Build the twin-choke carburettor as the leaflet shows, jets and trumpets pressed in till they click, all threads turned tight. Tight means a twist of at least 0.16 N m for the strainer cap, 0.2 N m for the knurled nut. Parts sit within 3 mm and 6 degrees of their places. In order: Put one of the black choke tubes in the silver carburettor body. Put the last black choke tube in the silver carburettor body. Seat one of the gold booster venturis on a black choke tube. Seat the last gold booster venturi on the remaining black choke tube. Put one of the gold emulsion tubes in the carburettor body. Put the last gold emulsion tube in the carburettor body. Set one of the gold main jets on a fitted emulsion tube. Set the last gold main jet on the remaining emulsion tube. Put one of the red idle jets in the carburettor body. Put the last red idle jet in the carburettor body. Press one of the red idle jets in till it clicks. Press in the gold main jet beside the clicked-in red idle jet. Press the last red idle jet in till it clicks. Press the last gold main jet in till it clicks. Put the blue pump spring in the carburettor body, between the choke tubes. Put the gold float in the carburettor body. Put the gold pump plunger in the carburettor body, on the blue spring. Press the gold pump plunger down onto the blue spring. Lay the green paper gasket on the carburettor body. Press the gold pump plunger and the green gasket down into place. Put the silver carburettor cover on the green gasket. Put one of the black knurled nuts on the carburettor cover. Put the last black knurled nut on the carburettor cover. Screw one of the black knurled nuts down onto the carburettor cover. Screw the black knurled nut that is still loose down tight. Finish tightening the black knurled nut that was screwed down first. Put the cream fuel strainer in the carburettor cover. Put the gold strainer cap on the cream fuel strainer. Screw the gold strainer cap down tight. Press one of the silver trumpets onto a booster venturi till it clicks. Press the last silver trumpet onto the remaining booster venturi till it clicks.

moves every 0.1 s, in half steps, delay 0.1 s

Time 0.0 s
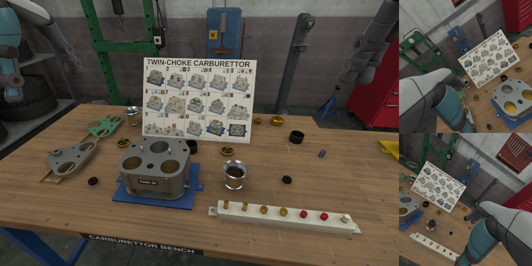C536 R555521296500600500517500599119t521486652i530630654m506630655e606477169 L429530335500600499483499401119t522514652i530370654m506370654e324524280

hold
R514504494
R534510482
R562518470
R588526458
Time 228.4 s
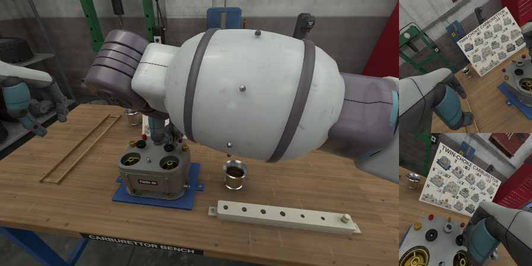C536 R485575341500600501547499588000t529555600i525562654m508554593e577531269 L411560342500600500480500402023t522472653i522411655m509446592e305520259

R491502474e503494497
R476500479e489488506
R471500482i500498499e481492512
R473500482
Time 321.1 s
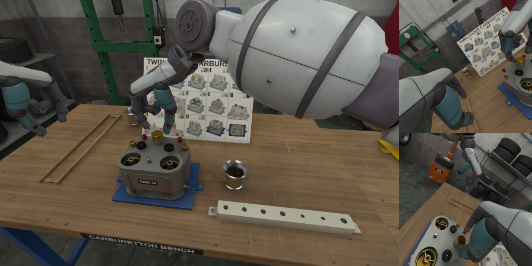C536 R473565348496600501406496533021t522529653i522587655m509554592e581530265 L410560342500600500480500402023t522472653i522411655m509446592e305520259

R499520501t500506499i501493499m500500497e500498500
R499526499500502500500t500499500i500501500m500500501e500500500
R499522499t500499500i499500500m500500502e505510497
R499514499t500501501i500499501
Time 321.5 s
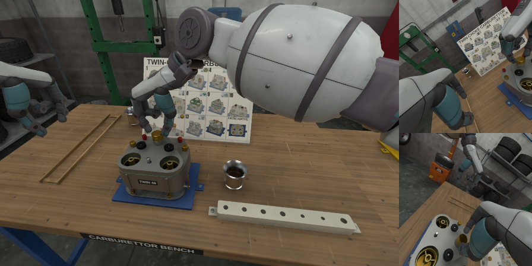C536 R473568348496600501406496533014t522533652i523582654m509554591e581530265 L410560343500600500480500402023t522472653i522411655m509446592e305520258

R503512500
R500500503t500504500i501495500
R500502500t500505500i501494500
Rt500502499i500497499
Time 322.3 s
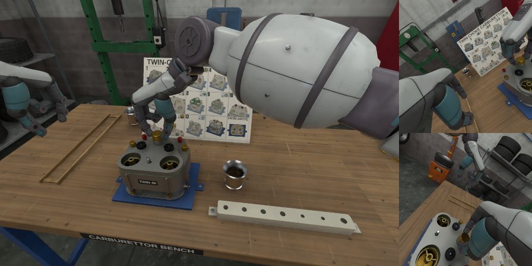C536 R473570348496600501406496534011t522535653i523579655m509554591e582532265 L410560342500600500480500402023t522472653i522411655m509446592e305520259

Rm500500496
Rt501515496i502486496m500500496
R500502500t503529491i505472490m500500496
R500502500501504499500t505544481i508458479m500500496
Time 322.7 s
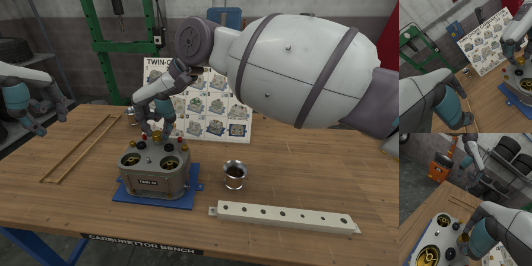C536 R473570348496600501406496534010t522535653i524579654m509554586e582532265 L410560342500600500480500402023t522472653i522411655m509446592e305520259

R500502500501514499500t506547479i509455477m500500496
R499502499500526500500t506547478i508455476m500500496
R500502500500534500500t506545479i508457478m500501497e515474484
R501500501500536500500t508543481i508459480m500501498
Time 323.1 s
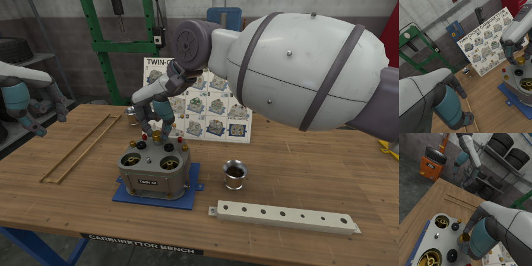C536 R473571348496600502411496546008t519537653i523578654m509554581e583530264 L410560342500600500480500402023t522472653i522411655m509446592e305520259

R500500503500538500500m500502498
R502500504501538501500t512546478i509455476e508464485
R503500503503538500500t513547478i508456477
R503500503501538499500t515547478
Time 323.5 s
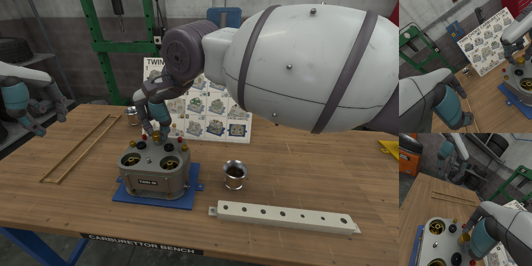C536 R472571348497600503427496568009t515537652i525577654m509556579e585523261 L410560342500600500480500402023t522472653i522411655m509446592e305521259

R503500503501530499500
R504500504500520500500
R504500504500516500500t518547477i508457477
R504500504501516499500
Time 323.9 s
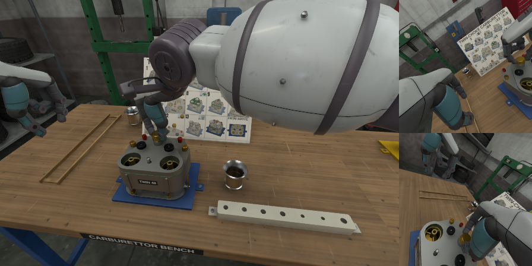C536 R472571348497600503440496580008t513537652i525577654m509556578e584519260 L410560342500600500480500402023t522472653i522411655m509446592e305520259

R504500504501514499500
R501500501500498500500t520547478
hold
hold
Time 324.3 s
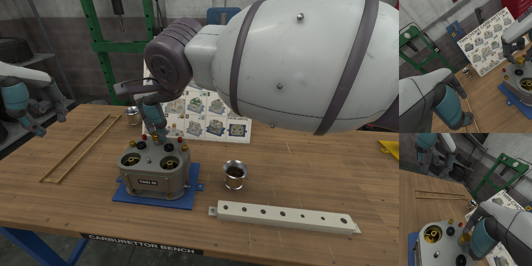C536 R472571348498600504443496582008t514538652i525577654m509556578e584518260 L410560342500600500480500402023t522472653i522411655m509446592e305520259

R501500501500502500500
Rt520548477i508458478
Rt518542482i506463482
R503500503500498500500t508518495i502483494
R506500503500494500500t500499500i500499500
R506500503500492500500i500501500
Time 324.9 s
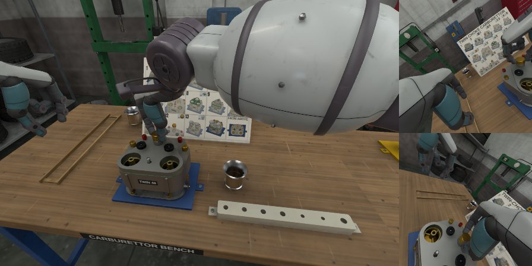C536 R472571348498600503442496581009t515537652i525577654m509556578e584518260 L410560342500600500480500402023t522472653i522411655m509446592e305520259

R504500504500492500500
R503498503500494500500t500500499i500500499
R501496501500494500500t500499500i500501500
Rt501494500i499505500m500499503
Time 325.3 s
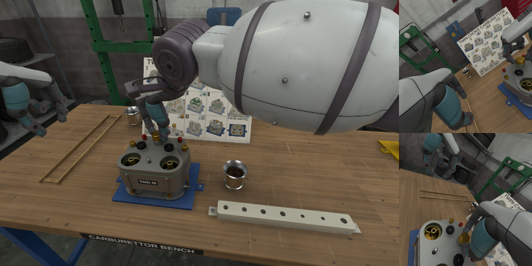C536 R473571348497600503437496578013t515535652i525580655m509556578e585520260 L410560342500600500480500402023t522472653i522411655m509446592e305520259

Rt504492501i497508500m500498508
Rt505495501m500498509
Rt504499501i498503500m500499509
R500498500t503501500i500499500m500500507
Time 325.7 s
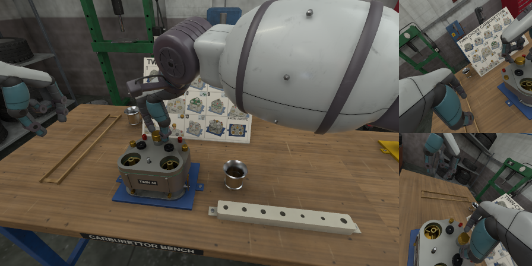C536 R473570348497600503436496577022t518528653i523587654m509554585e585520260 L410560342500600500480500402023t522472653i522411655m509446592e305520259

R500482500m500500503
R501462499t501499500i500501500m500501503e498480496
R504456498500506500500t500495500i499505500e500470492
R510464498500514500500t501492500i499508500
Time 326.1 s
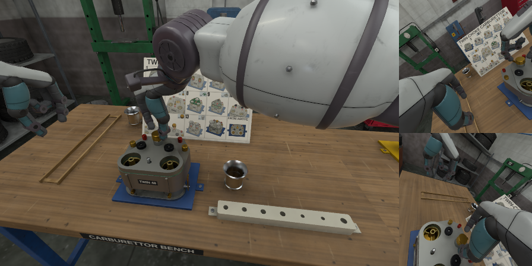C536 R473567348497600503436496577021t521529653i522587655m509554591e585518260 L410560343500600500480500402023t522472653i522411655m509446592e305520259

R533480490500524500500t500489500i499510500
R563488484500534500500t501489500i500511500
R589498478500542500500t500488500i500511500e549486445
R605506473500548500500t500488500i500511500e554488436
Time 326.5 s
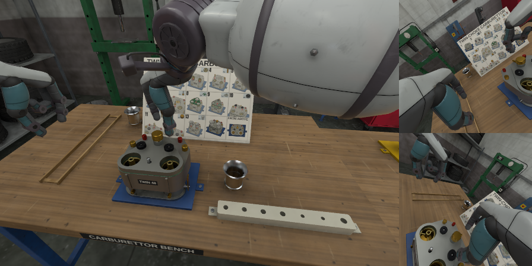C536 R480561346498600504450496586037t521518653i521598655m509555593e588514255 L410560343501600500480500402023t522472653i522411655m509446592e305520259

R609518471500550500500t500490500i500509500e552494436
R608530473499550499500e550508440
R603544474499552499500e544516448
R596560476499552499500e534520458
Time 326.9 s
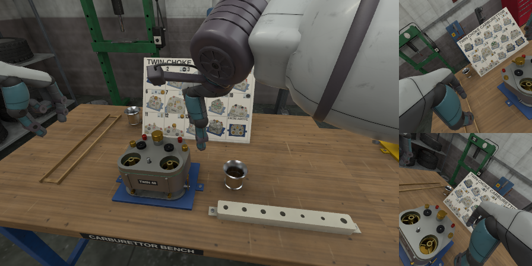C536 R502564340498600504483495598056t521506653i522610655m509555593e600513241 L410560342500600500480500402023t522472653i522411655m509446592e305520258

R587570478499550499500e525520469
R575574482499546499500
R555566487498538496500
R532552491498528496500
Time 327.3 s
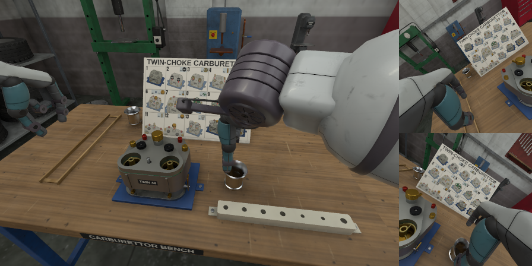C536 R521578335499600504520496598057t521505653i522610655m509555593e606518233 L410560342500600500480500402023t522472653i522411655m509446592e305521259

R511530497499516499500
R503512500
hold
hold
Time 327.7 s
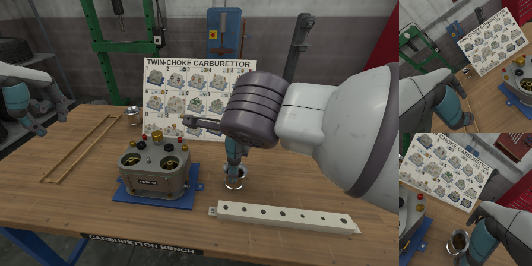C536 R526585334500600504533497594057t521505653i522610655m509555593e607521234 L410560343500600500480500402023t522472653i522411655m509446592e305521259

R500512503
R502524507499498499500
R502534507e496506507
R500536503
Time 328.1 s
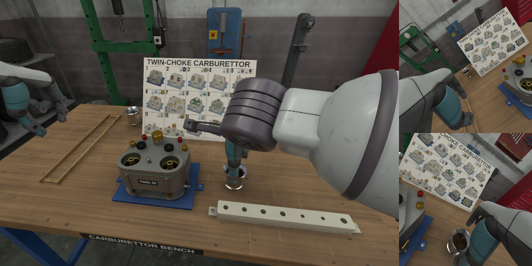C536 R526588335501600503532497595057t521505653i522610655m509555593e606522234 L410560342500600500480500402023t522472653i522411655m509446592e305521259

R500540500
R500536500t500503500i500498500
R500526500t500506500i500495500
R500512500t500506500
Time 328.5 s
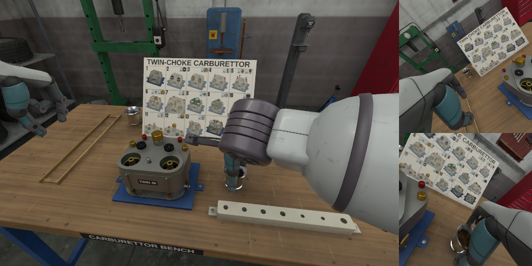C536 R526596335501600503532497595055t521506653i522609655m509555593e606525236 L410560342500600500480500402023t522472653i522411655m509446592e305521259

Rt500505500i500495500
Rt500505500i500495500
R500502500i500495500
Rt500504500i500495500
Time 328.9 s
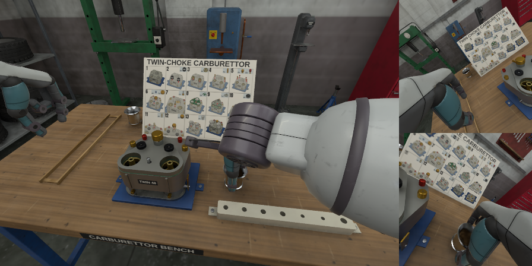C536 R526597335501600503532497595045t521513653i522603655m509555593e606526236 L410560342500600500480500402023t522472653i522411655m509446592e305521259

Rt500504500i500495500
Rt500504500i500495500
Rt500504500i500495500
Rt500504500i500495500
